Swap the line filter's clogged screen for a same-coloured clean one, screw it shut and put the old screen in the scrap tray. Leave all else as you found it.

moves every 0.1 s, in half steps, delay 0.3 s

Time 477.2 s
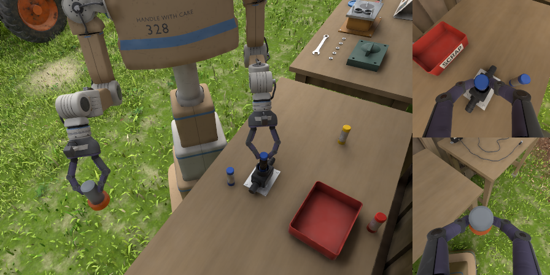C548 R403658347504578438400500494033t500474645i500524645e396648441 L531682385499579439400500502021t500519645i500482646e536652487

L507456493500498500500
L520452479500496500500
L535454464500492500500
L549466446500488500500
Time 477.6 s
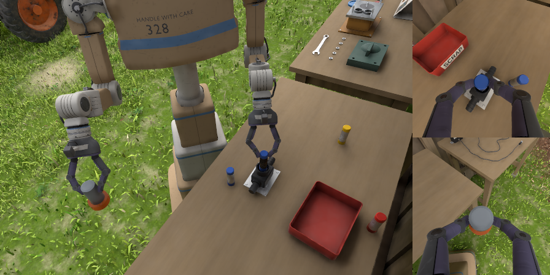C548 R403658347504578438400500494033t500474645i500524646e396648441 L531679385499579439400500502021t500519645i500482646e535652486

L561480434500486500500
L570492428500484500500
L574502432500484500500
L579514435498484500500
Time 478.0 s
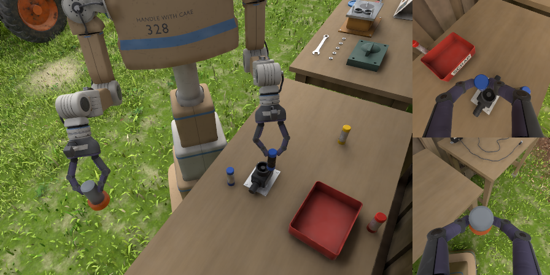C548 R403658347504578438400500494033t500474645i500524646e396648441 L538671377502579439400500497021t500519645i500482646e535650476

L578522439498486500500
L577530445498486498500
L574536451498486498500
L562548461498488498500
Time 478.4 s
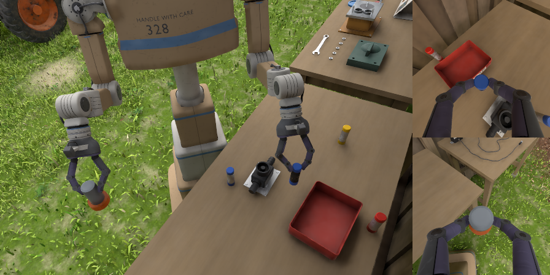C548 R403658347504578438400500494033t500474645i500524646e396648441 L553672362508580440401499486021t500519645i500482646e537645461

L543558475498492500500
L525564488
L511564498
L504552503
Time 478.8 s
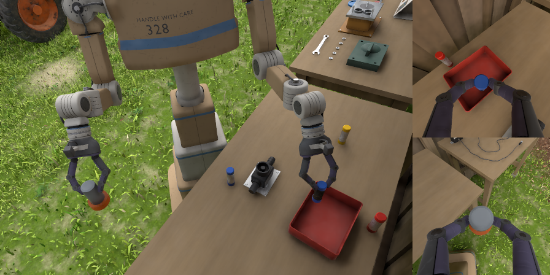C548 R403658347504578438400500494033t500474645i500524646e396648442 L568680350514580441403500477021t500519645i500482646e542640451

L501536504
L499520504
L499508504
hold
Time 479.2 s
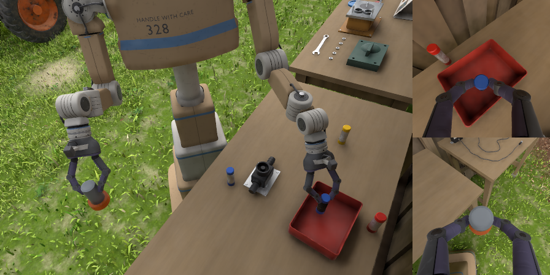C548 R403658347504578438400500494033t500474645i500524646e396648442 L571693348515579441403500475021t500519645i500482646e544638448

L499500504
hold
hold
L499500504502498500500t500487495i500520492
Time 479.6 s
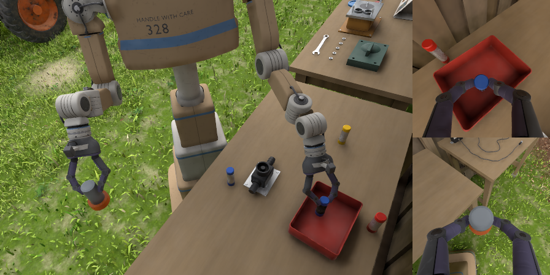C548 R403658347504578438400500494033t500474645i500524646e396648442 L571696348515579440403500475021t500519645i500482646e544637448

Lt500499500i500501500
Lt500502500i500498500
Lt500504500i500496500
L499494508t500511500i500490500
L498484510t500514500i500485500
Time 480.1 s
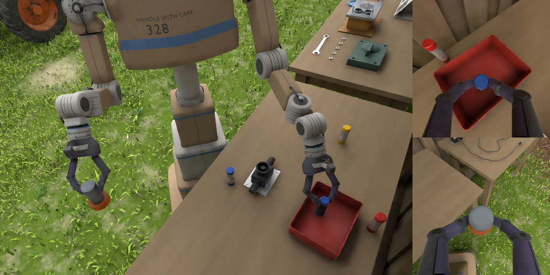C548 R403658347504578438400500494033t500474645i500524646e396648442 L571696348515579441403500475023t500520646i500481646e544637448

L495470515t500509500i500489500e503510517
L490460523500502500500i500495500
L475456528500506500500
L455456532500508500500
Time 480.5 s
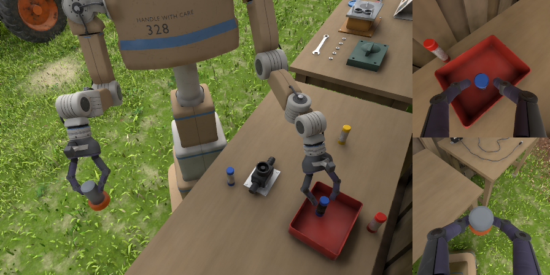C548 R403658347504578438400500494033t500474645i500524646e396648442 L571695349515579441403500475047t500532646i500470646e543638449

L434462537500512500500
L418468538500516500500
L410474536500520500500
L404478537500520500500
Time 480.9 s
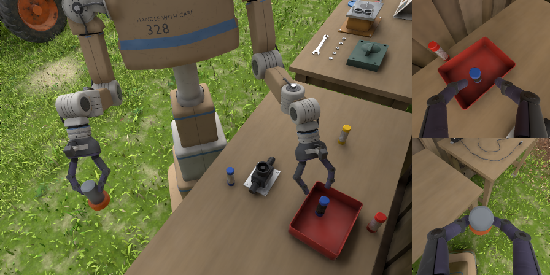C548 R403658347504578438400500494033t500474645i500524646e396648442 L564686355513579441402500479050t500534646i500467646e541642455

L405480539500520500500
L407482544500522500500
L408486548500522502500
L413492553500522502500
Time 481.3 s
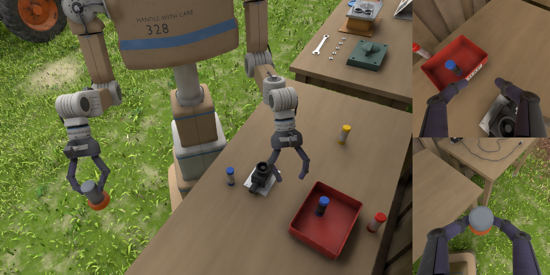C548 R403658347504578438400500494033t500474645i500524646e396648442 L545681363505579439400500492050t500534646i500467646e535647464

L418498560500522500500
L421502565500522500500e498510553
L423504565498522502500
L430506560498520502500
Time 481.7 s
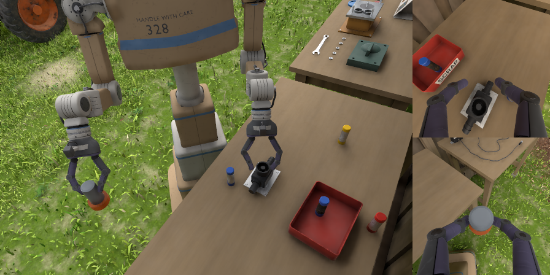C548 R403658347504578438400500494033t500474645i500524646e396648441 L525679373495579439400500508050t500534646i500467646e531650473

L442508548500516500500
L459512537500512500500
L476516522
L490516510500504502500
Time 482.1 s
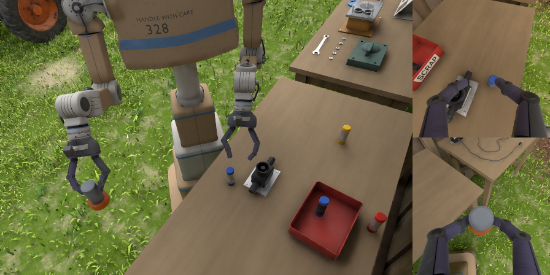C548 R403658347504578438400500494033t500474645i500524646e396648441 L510680386486578440403500523050t500534646i500467646e532652485

L497514504
L500512502
L502508502
L502504502
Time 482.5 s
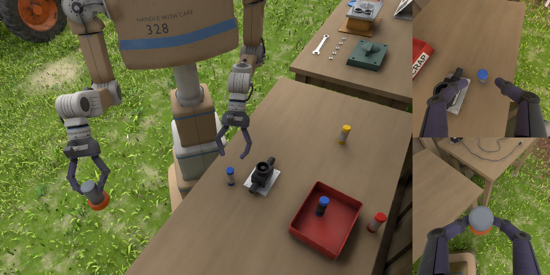C548 R403658347504578438400500494033t500474645i500524646e396648441 L505684389483578440404500527050t500534646i500467646e533652489

hold
hold
hold
L498502498t500496500i500505500
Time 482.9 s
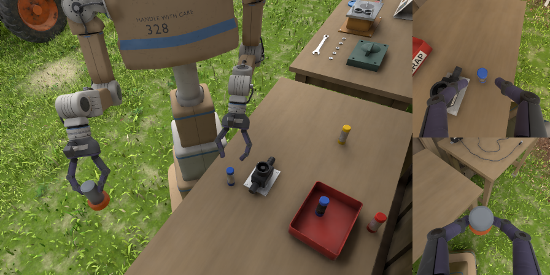C548 R403658347504578438400500494033t500474645i500524646e396648441 L505686389483578440404500527050t500534646i500467646e532652490

L497508495
L496518491t500496500
L495526485t500497500i500505499
L493530480t500500501i500501500
L491532480t500495499i500508498
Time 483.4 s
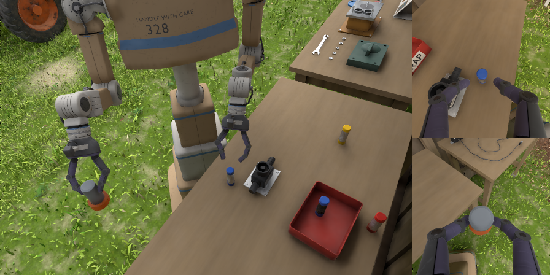C548 R403658347504578438400500494033t500474645i500524646e396648441 L505687388483578440404500527043t500530646i500471646e531652489

L493524484t500499500i500499500
L496518489i500498501
L499510496
L500504498498502500500t500496501i500503501
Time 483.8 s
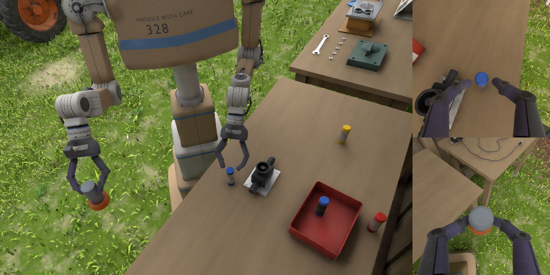C548 R403658347504578438400500494033t500474645i500524646e396648441 L503694384483578440404500527035t500527646i500476645e530652485

L500500500t500496500i500505500
L500498500500500500500t500495500i500505500
Lt500494500i500505500
Li500505500
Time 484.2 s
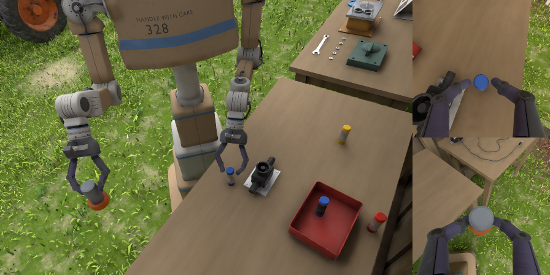C548 R403658347504578438400500494033t500474645i500524646e396648441 L502697382483578440404500528035t500526646i500474647e529651484

Lt500495500i500505500
Lt500497499i500505499
Lt500491496i500513495
Lt500486494i500521491
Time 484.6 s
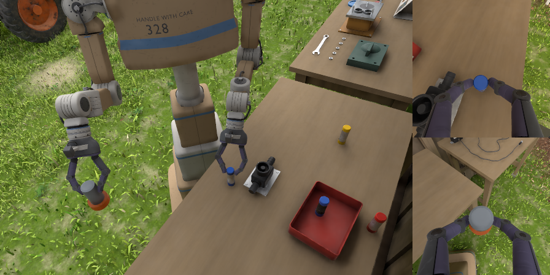C548 R403658347504578438400500494033t500474645i500524646e396648441 L502697382483578440404500528025t500520647i500479647e529651483

Lt500485494i500523490
Lt500485494
L501496504
L501492504
L502486502
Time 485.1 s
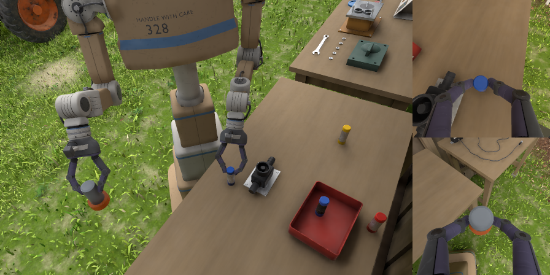C548 R403658347504578438400500494033t500474645i500524646e396648441 L502697382483578440404500528022t500519646i500480646e529651483

L502472502
L500454502
L500434502e506500487
L504420501
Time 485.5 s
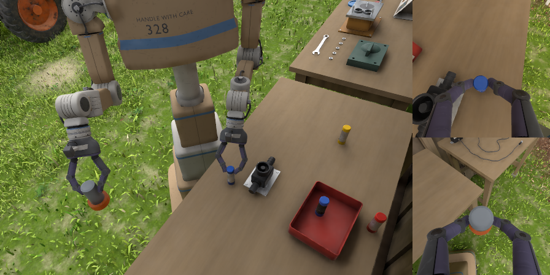C548 R403658347504578438400500494033t500474645i500524646e396648441 L502696382483578440404500528022t500518646i500481646e529651484

L512420502500496500500
L522422502500494500500
L542438504500490500500
L562458503500484500500
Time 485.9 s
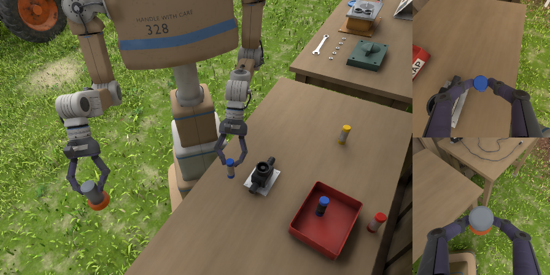C548 R403658347504578438400500494033t500474645i500524646e396648441 L503683382483578440404500528022t500518646i500481646e530651482

L578480506500480500500
L588494508500478500500
L581504511500480500500
L565512512500484500500
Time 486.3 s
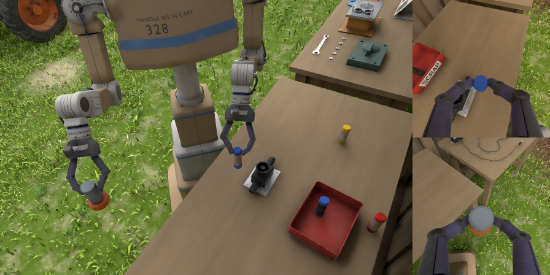C548 R403658347504578438400500494033t500474645i500524646e396648441 L511670383487578439402500520022t500518646i500481646e533651480

L545514508500488498500
L528516505500492498500
L514514503
L504512503
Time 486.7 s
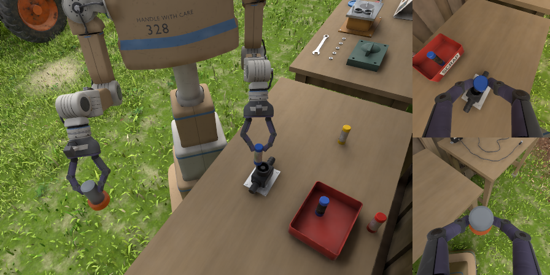C548 R403658347504578438400500494033t500474645i500524646e396648441 L529672384496578438400499506022t500518646i500481646e532652484

L502508502
L500504502
L500502502
hold
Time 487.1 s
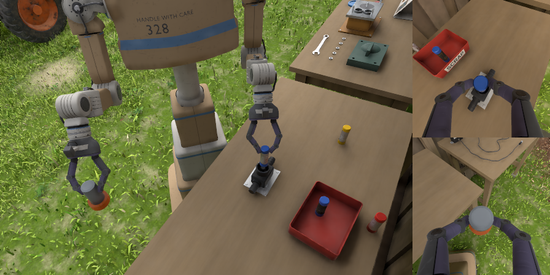C548 R403658347504578438400500494033t500474645i500524646e396648441 L531675385498578438400500503022t500518646i500481646e532652485

hold
hold
L499500504
L498506502
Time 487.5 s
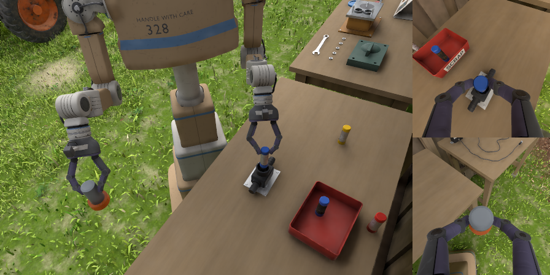C548 R403658347504578438400500494033t500474645i500524646e396648441 L531676384498578438400500503022t500518646i500481646e532652485

L498512502
L498518502
L498520502
L500518502e497500506
L500514502498500502500e497500504
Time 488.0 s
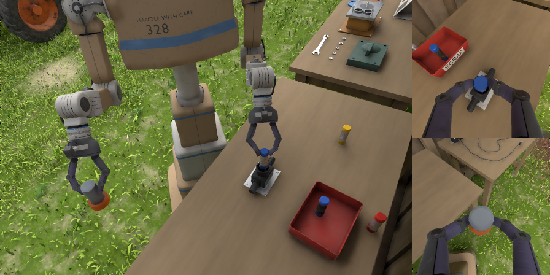C548 R403658347504578438400500494033t500474645i500524646e396648441 L531678384498579438400500503022t500518646i500481646e532652486

L500512502e497500504
Le496500499
hold
hold
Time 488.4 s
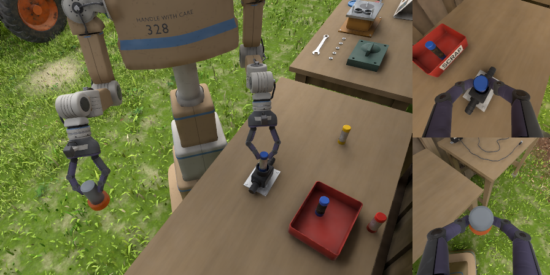C548 R403658347504578438400500494033t500474645i500524646e396648441 L531682384498578438400500503022t500518646i500481646e531652487

L502500502500498500500t500492497i500512496
Lt500501500i500501500
Lt500502500i500498500
L501498504t500504500i500496500
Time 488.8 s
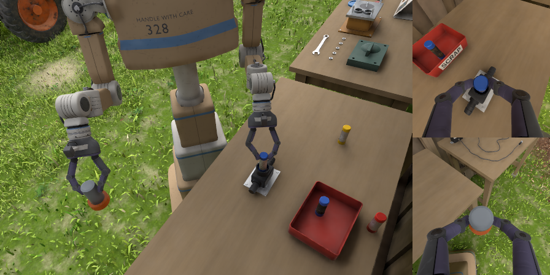C548 R403658347504578438400500494033t500474645i500524646e396648441 L530683384498578437400500503022t500519646i500481646e531652488

L501492504t500510500i500489500
L501482506t500514500i500487500
L500468512500502500500t500510500i500491500
L501458518t500504500
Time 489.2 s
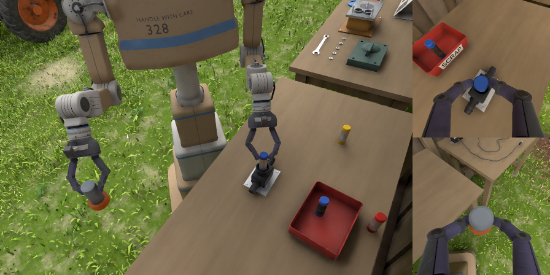C548 R403658347504578438400500494033t500474645i500524646e396648441 L531683385498578437400500502028t500522646i500478646e532652488

L500452520
L501452518
L501460514
L501476508
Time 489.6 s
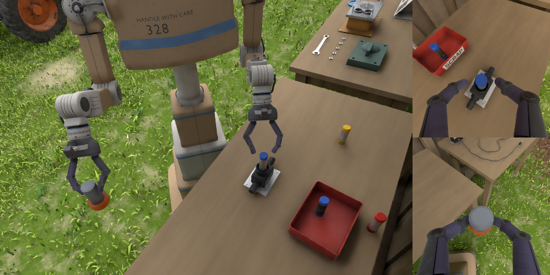C548 R403658347504578438400500494033t500474645i500524646e396648441 L531676387498578437400500503050t500534646i500467646e532652488

L499488506
L499494504
hold
hold
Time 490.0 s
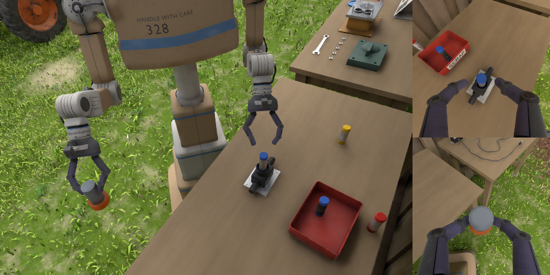C548 R403658347504578438400500494033t500474645i500524646e396648441 L531669389498578437400500503050t500533646i500467646e535652488

B500500502
B499500509
B498501519
B498501529
B497501538
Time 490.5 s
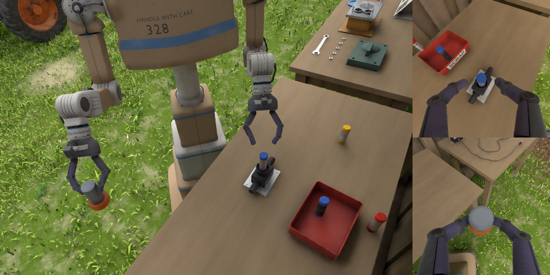C548 R404658347504578438400500494033t500474645i500524646e396648441 L531669390498578438400500503050t500533646i500467646e535652488

B496501548
B496502556
B495502563
B494502570
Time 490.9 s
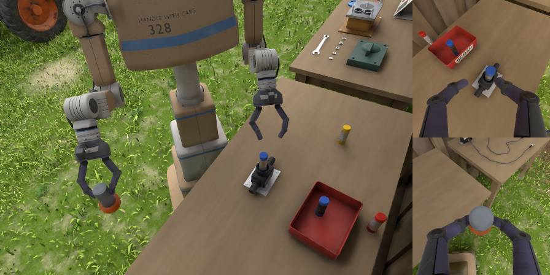C548 R415658344509578438401500486033t500474645i500524646e400648437 L538669396503578438400500495050t500533646i500467646e535652494

B494502573
B494502579
B494503581
B493503581
